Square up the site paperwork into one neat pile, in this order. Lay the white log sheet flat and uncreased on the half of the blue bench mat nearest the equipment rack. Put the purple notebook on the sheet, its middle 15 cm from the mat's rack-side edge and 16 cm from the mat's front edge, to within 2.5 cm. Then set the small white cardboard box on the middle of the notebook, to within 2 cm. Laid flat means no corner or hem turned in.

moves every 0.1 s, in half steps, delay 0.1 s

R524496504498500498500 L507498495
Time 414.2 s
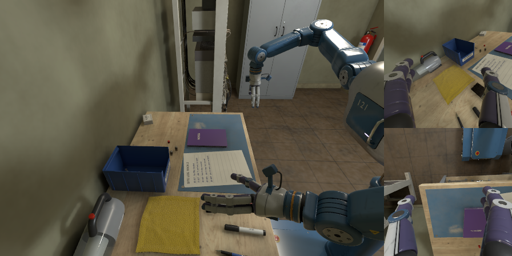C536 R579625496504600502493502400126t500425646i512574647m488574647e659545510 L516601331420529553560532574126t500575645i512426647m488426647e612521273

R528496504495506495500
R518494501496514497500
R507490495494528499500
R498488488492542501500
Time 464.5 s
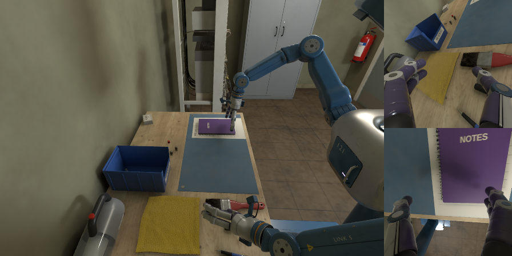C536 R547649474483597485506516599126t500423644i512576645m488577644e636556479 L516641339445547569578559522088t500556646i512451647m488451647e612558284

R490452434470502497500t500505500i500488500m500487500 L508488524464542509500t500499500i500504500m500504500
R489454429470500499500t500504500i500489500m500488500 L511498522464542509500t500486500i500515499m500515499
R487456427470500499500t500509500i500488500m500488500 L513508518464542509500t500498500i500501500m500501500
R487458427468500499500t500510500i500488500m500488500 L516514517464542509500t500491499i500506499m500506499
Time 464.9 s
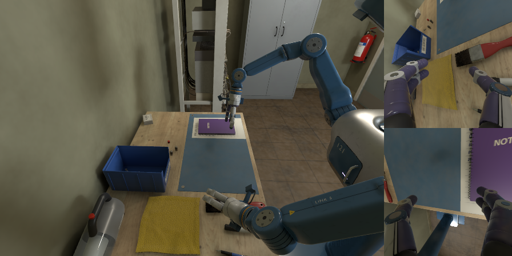C536 R543638457484592463507538592111t500431645i512559647m488560646e632552470 L517639345466566567573564475069t500545646i512459647m488459647e608554300

R489460429468500499500t500510500i500488500m500488500 L518516517464542509500t500503499i500494500m500494500
R487460429468502499500t500508500i500488500m500488500 L517516519462542510500
R489460429470502497500t500508500i500488500m500488500 L517514519464540509500t500504500
R489458427470500497500t500508500i500488500m500488500 L519514519464542509500i500497500m500497500
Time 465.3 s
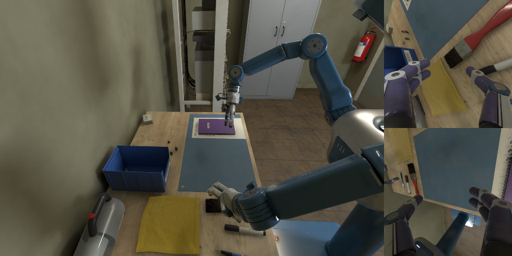C536 R540629441485581444508557581085t500443646i512545647m488546647e628550464 L520643349480581555555556438072t500546645i512456647m488456647e606552313

R487460427470500499500t500509500i500488500m500488500 L519516519464542509500
R487460427468502499500t500510500i500489500m500488500 L519516519464542511500
R488462431470502499500t500511500i500495500m500495500 L519516521466540509500
R489464438472500500500t500510500i500496500m500495500 L519516521464540509500
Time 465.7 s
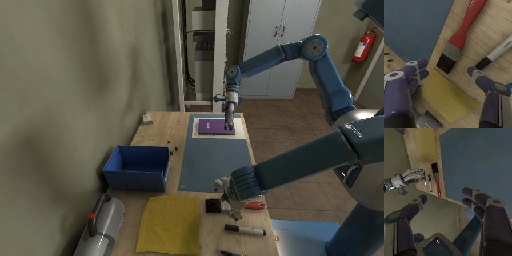C536 R536621427485570430509571569064t500452646i512533647m488534647e625550459 L523647352488591539531541414075t500547646i512454647m488454647e606552323

R494472450478500499500t500511500m500497500 L519516521464540509500
R497482469486500500500i500499500m500499500 L517514519469538507500
R500490486t500505499i500495499m500495499 L516510515477530507500
R505496497496500499500t500504500i500499500m500499500 L513506510485518504500
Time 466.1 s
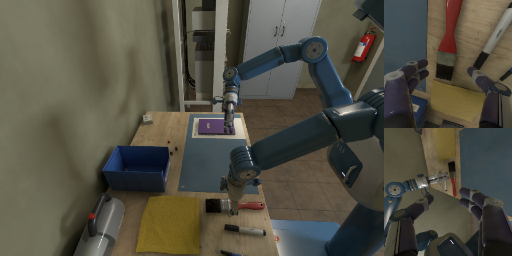C536 R534615415486558420509581558047t500465646i512530647m488530647e622550453 L527651356491598515499515401075t500547646i512454647m488454647e608553341

Rt500506499i500495499m500495499 L509502505493508503500
Rt500514497i500491498m500490498
Rt500502500i500501500m500501500
Rm500504501
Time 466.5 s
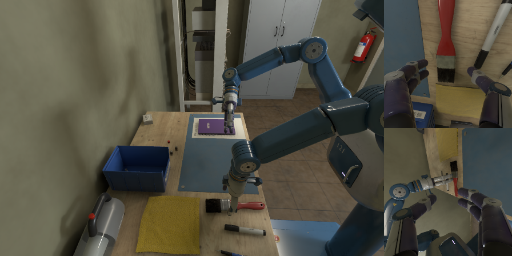C536 R534615415486557419509582556036t500472645i512525646m488525646e622550454 L528652357490599511494510401075t500547646i512454647m488454647e609554343

R504498501
hold
L506496501
L508496501
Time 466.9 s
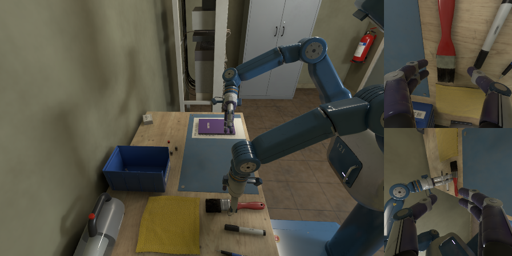C536 R534615415486557419509582556041t500471645i512528646m488529647e622550454 L528652357490599511494511401075t500547646i512454647m488454647e609553343

hold
hold
hold
L503508505498500498500t500498500i500502500m500502500
L501520506499498496500t500490499i500508500m500508500
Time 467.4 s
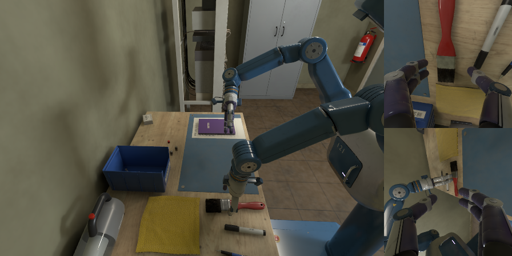C536 R534615415486557419509582556041t500470645i512528646m488529647e622550454 L528652357490599511494510401075t500547646i512454647m488454647e609554344

L499534508497496495500t500495500i500504500m500504500
L496542510497496495500t500486498i500511499m500511499
L498540510497498495500t500504500i500498500m500498500
L501532506498498498500
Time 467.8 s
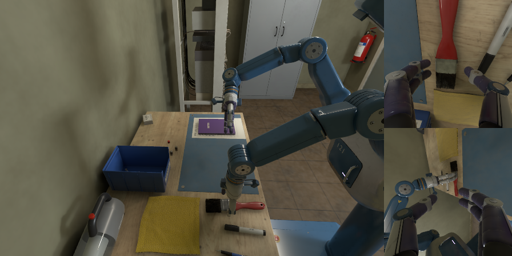C536 R534615415486557419509582557041t500470645i512528646m488529647e622550454 L527659358493599509497508400062t500539645i512460646m488460646e605558345

L504520503t500508501
L506508503
L506504503t500494500i500506500m500506500
Lt500488500i500512500m500512500
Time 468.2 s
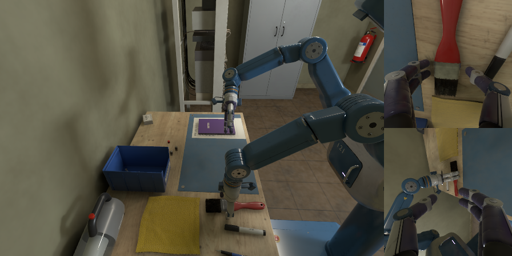C536 R534615415486557419509582556041t500470645i512528646m488529647e622550454 L526664359494600507498507400068t500543645i512457647m488457647e602560346

Li500512500m500512500
Lt500488500i500511500m500511500
Lt500495500i500505500m500505500
Lt500499500i500501500m500501500
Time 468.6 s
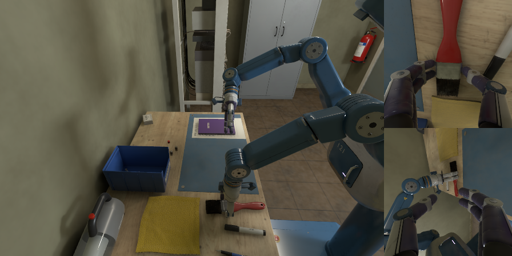C536 R534615415486557419509582557041t500470645i512528646m488529647e622550454 L526664359494600507498507400048t500535645i512469647m488470647e602560346

Lt500490498i500506498m500505498
Lt500481495i500513497m500512497
Lt500474492i500518495m500517495
Lt500475493
Lt500475493i500518495m500518495
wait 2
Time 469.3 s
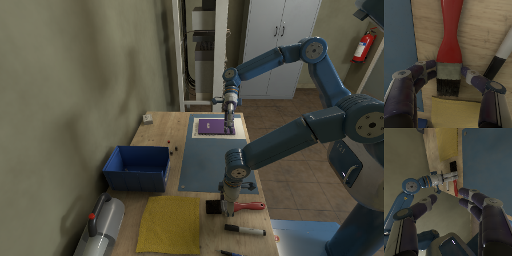C536 R534615415486557419509582557041t500470645i512528646m488529647e622550454 L526664359494600507498507400045t500533644i512471646m488471646e602560346

L506496501
L504484501
L502462502502498498500
L500442502502496498500
L498434500505488497500
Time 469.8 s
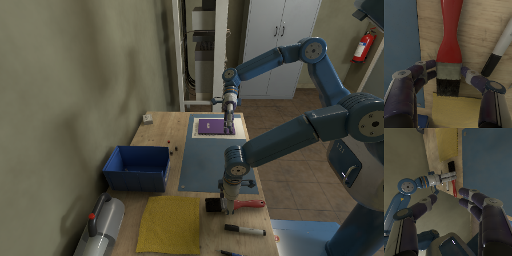C536 R534615415486557419509582556041t500470645i512528646m488529647e622550454 L526657359495600508500508400045t500533645i512471646m488471646e604558345

L496440501507482493500
L497460504508476489500
L501480506510470487500
L505490509510468487500
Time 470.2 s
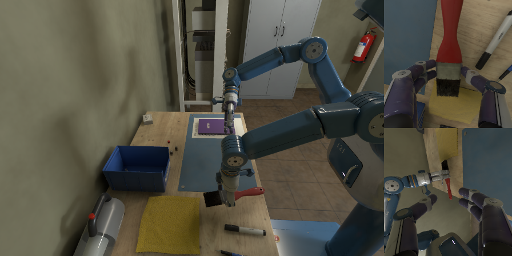C536 R534615415486557419509582557041t500470645i512528646m488529647e622550454 L525649359499599512515512402045t500533645i512471646m488471646e604557342

L507492509510468489500
L509492509512466488500
L507492509512468488500
L507492509510468487500
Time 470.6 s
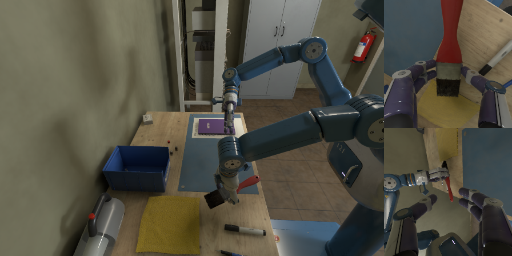C536 R534615415486557419509582556041t500470645i512528646m488529647e622550454 L525647362504598521540517410045t500533645i512471646m488471646e602558340

L507492509510468487500
R504498501 L506490511510468487500
L508490513510466487500
L508492515512466488500
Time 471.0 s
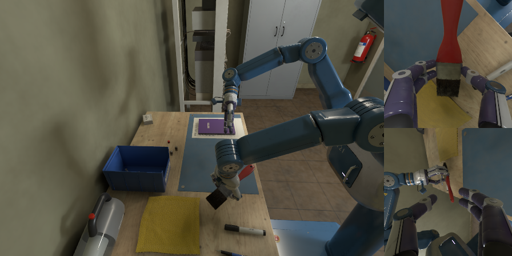C536 R534615415486557419509582556041t500470645i512528646m488529647e622550454 L525646364507596529562518424045t500533645i512471646m488471646e601558337

L507492517512466488500
L507490517510466487500
L507490517510468487500
L507490517512468490500
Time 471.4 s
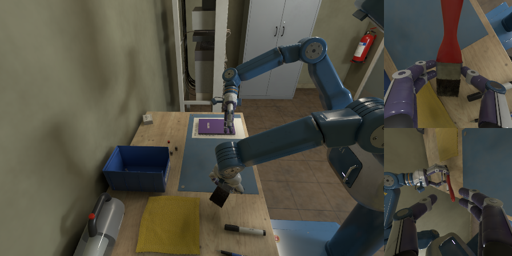C536 R534615415486557419509582556041t500470645i512528646m488529647e622550454 L526644368508592539583516446045t500533645i512471646m488471646e601558336

L507490517512468490500
L509490518510468487500
L509492518510468487500
L507492517510468489500
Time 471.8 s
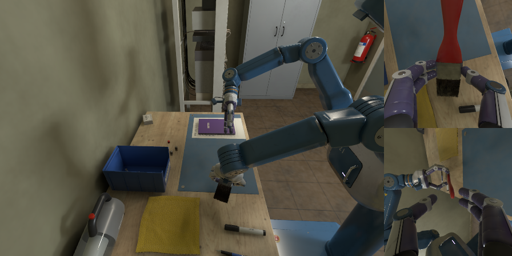C536 R534615415486557419509582557041t500470645i512528646m488529647e622550454 L527643372505588546593512466045t500533645i512471646m488471646e602557336

L508492515510470489500
L508492511507478491500
L507494507505486495500
L504496503502494498500
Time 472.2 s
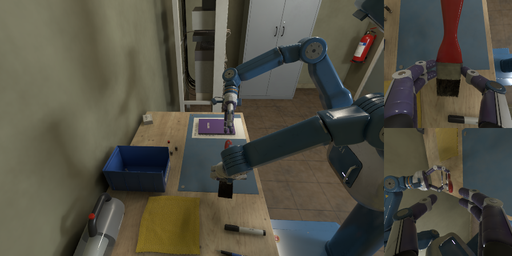C536 R534615415486557419509582557041t500470645i512528646m488529647e622550454 L527642375502585552599507485045t500533645i512471646m488471646e603556336

hold
L506498501
hold
R504498499
R503502494
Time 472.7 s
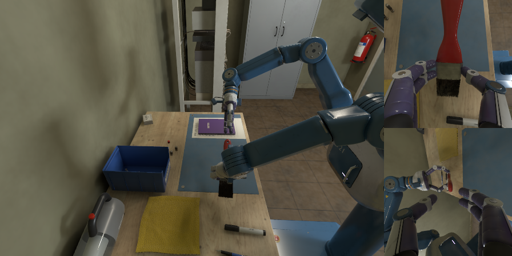C536 R534615415486557419509582556041t500470645i512528646m488529647e622550454 L527642375501585553599506487045t500533645i512471646m488471646e604555336

R502508488
R501516480500500502500
R500522472
R499528465499498504500
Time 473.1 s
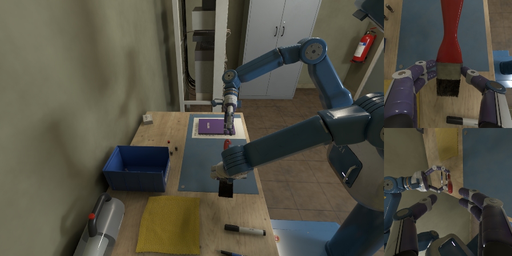C536 R533618412486557419509582556041t500470645i512528646m488529647e620550450 L527642375501585553599506487045t500533645i512471646m488471646e604555336

R500528464
R499526465
R499524469498500502500
R500518476498498502500
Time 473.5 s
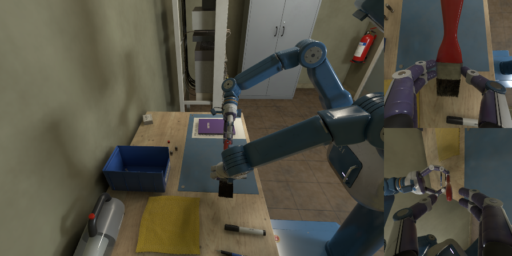C536 R532624404486557419507582556041t500470645i512528646m488529647e616552445 L527642375502585553599506487045t500533645i512471646m488471646e604555336

R502512484500498502500
R503504492500500502500
hold
hold
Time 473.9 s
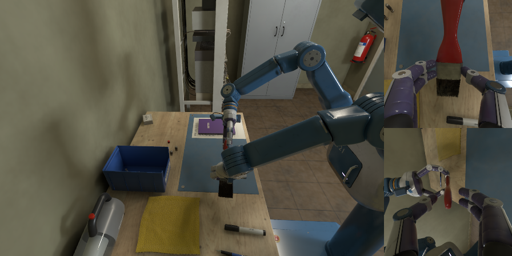C536 R532627401486556418506583556041t500470645i512528646m488529647e615552443 L527642375502585553599506487045t500533645i512471646m488471646e604555336

Rt500505500i500495500m500495500
hold
Rm500495500
Rt500505500i500496500m500495500
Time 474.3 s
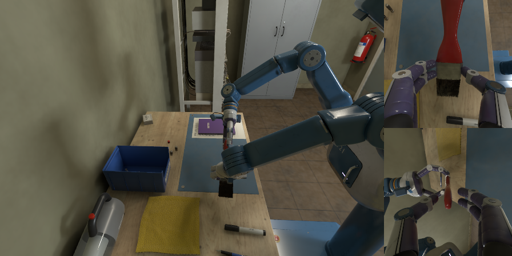C536 R532627401486556418506583556035t500474645i512525646m488526647e615552443 L527642375502585553599506487045t500533645i512471646m488471646e604555336

Rt500504500i500496500m500495500
Rt500504500i500496500m500495500
Rt500504500i500496500m500495500
Rt500504500i500496500m500495500
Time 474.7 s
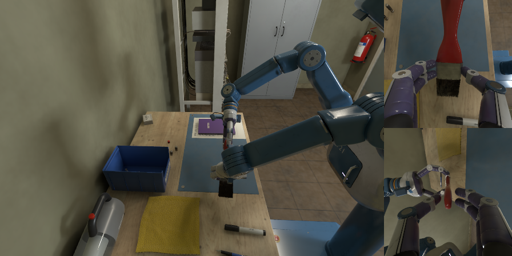C536 R532627401486556418506583556025t500478645i512521646m488520647e615552443 L527642375502585553599506487045t500533645i512471646m488471646e604555336

Rt500504500i500496500m500495500
Rt500504500i500496500m500495500
Rt500504500i500496500m500495500
Rt500504500i500496500m500495500
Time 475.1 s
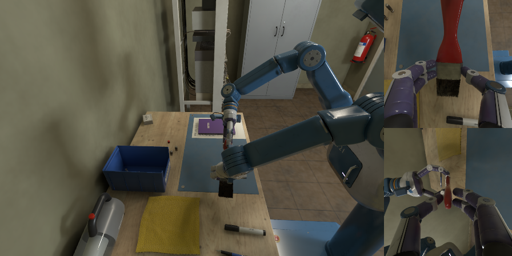C536 R532627401486556418506583556016t500483645i512517646m488515647e615552443 L527642375502585553599506487045t500533645i512471646m488471646e604555336

Rt500504500i500496500m500495500
Rt500506498i500496499m500495498
Rt500520490i500486494m500485493
Rt500531480i500477487m500475486
Rt500533478i500474486m500473485
Rt500533479i500474486m500472485
hold
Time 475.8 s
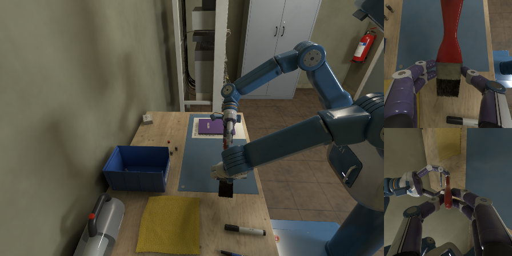C536 R532627401486556418506583556006t500488644i512512646m488511646e615552443 L527642375501585553599506487045t500533645i512471646m488471646e604555336

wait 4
R506496501
hold
hold
R504496501
Lt500482496i500514497m500514497
Lt500494499i500505499m500505499
Lt500501500i500499500m500499500
Lt500503500i500497500m500497500
Lt500504500i500495500m500495500
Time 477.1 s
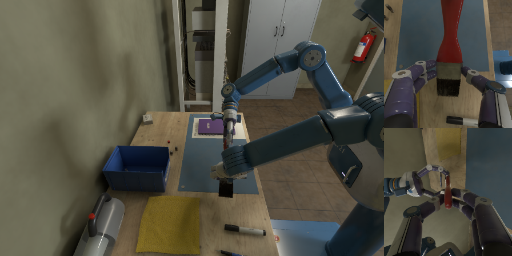C536 R532627401486556418506583556006t500488644i512512646m488511646e615552443 L527642375501585553599506487047t500534645i512470646m488470646e604555336

Lt500513500i500484500m500484500
Li500486500m500486500
Lt500507500i500490500m500490500
Li500497500
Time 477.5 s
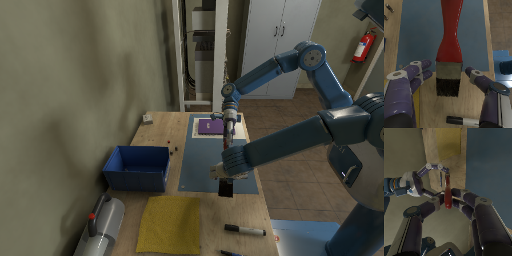C536 R532626401486556418506583556006t500488644i512512646m488511646e615552443 L527642375502585553599506487069t500544645i512458647m488458646e604555336

hold
L504496501
L505492497
L505486493
L504474486
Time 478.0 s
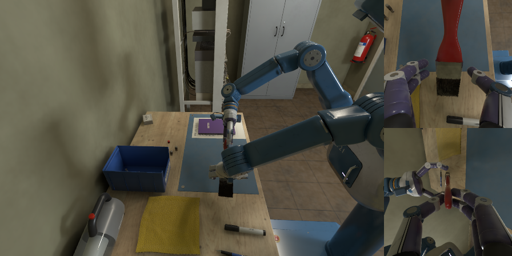C536 R532626401486556418506583556006t500488644i512512646m488511646e615552443 L527641375502585553599506487074t500546645i512455647m488455646e604555335

L503466480
L503462478
L505462481
L504472484
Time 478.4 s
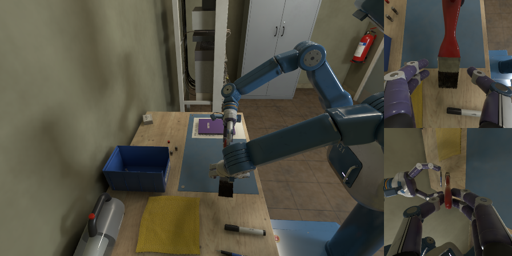C536 R532626401486556418506583556006t500488644i512512646m488511646e615552443 L527635371501585553599506487074t500546645i512455647m488455646e606553332

L504480488
hold
hold
hold
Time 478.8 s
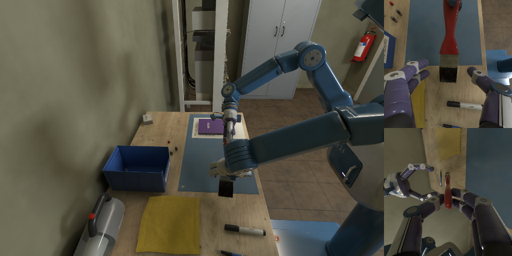C536 R532626401486556418506583556006t500488644i512512646m488511646e615552443 L527631368501585553599506487074t500546645i512455647m488455646e607552330

R502496514500506502500
R499496532498512502500
R495494560497522504500
R491494584497530504500
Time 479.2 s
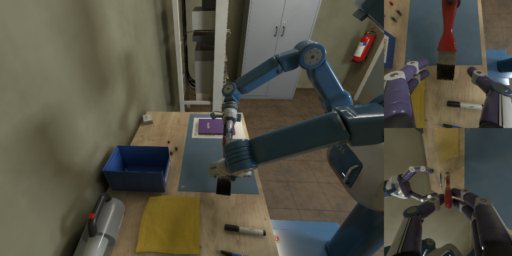C536 R531626406481555419508583555006t500488644i512512646m488511646e618551449 L527631368502585553599506487074t500546645i512455647m488455646e607552330

R489494595495534503500
R489494599495536503500
R488492603497538506500
R488494601497538506500
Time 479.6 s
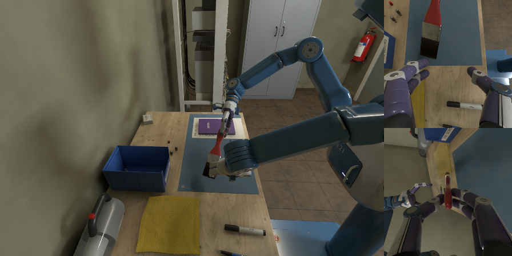C536 R528625423463552423518585549006t500488644i512512646m488511646e624552463 L527631368502585553599506487074t500546645i512455647m488455646e607552330

R484494601497540506500
R481496598497540504500
R469500592497538504500
R459502583497538504500
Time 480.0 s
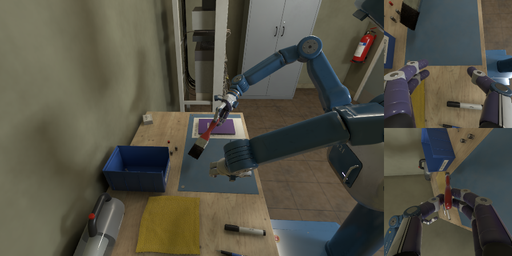C536 R523625444441548435527587540006t500488644i512512646m488511646e634557480 L527631368502585553599506487074t500546645i512455647m488455646e607552330

R450506571497538504500
R445508568497540506500
R443510568495540505500
R441510568495538505500
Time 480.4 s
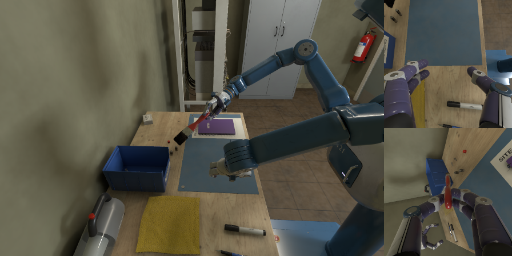C536 R511626461424544452534589529006t500488644i512512646m488511646e632561483 L527631368502585553599506487074t500546645i512455647m488455646e607552330

R441510568497538506500
R443510566497540506500
R443510564497540506500
R443510564497538506500
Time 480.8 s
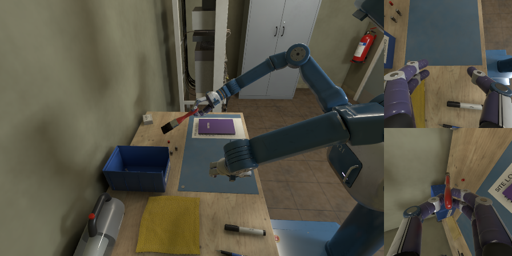C536 R496630477412540476538591515006t500488644i512512646m488511646e621565479 L527631368501585553599506487074t500546645i512455647m488455646e607552330

R442512562497538506500
R442512558497538506500
R446514548497532504500
R450514537497524504500
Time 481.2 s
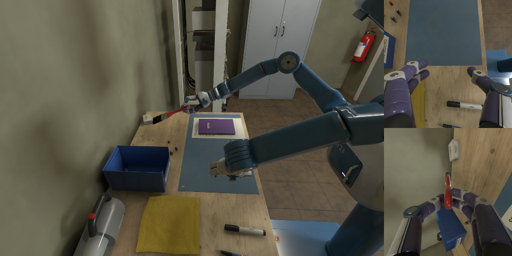C536 R482633491407538499538593502006t500488644i512512646m488511646e609572473 L527631368501585553599506487074t500546645i512455647m488455646e607552330

R454514525497518504500t500531480m500472484
R457516518500514502500 L506496501
R464516513500512502500
R468516511500512502500
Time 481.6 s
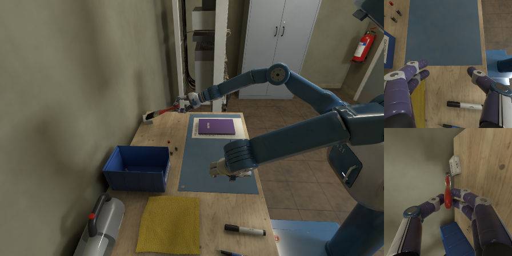C536 R472636498408538509538593497006t500488644i512512646m488511646e601581469 L527631368501585553599506487074t500546645i512455647m488455646e607552330

R481512505500508502500
R496510499500506500500
R511506494502504500500
hold
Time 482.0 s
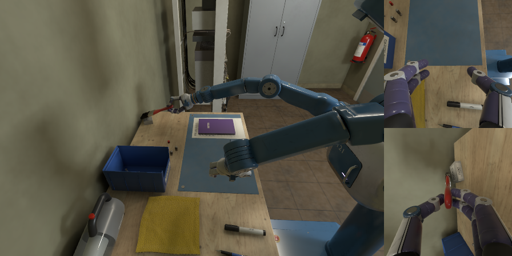C536 R462638502409539514538592494006t500488644i512512646m488511646e593594465 L527631368502585553599506487074t500546645i512455647m488455646e607552330

hold
hold
R528502492500500502500
hold
R528502490
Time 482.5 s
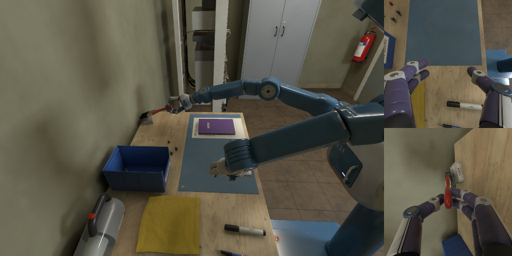C536 R462638502409538515538592494006t500488644i512512646m488511646e593595465 L527631368502585553599506487074t500546645i512455647m488455646e607552330

R528506488499500504500
R524514488501500506500
R521522485501500508500
R521526485501500508500
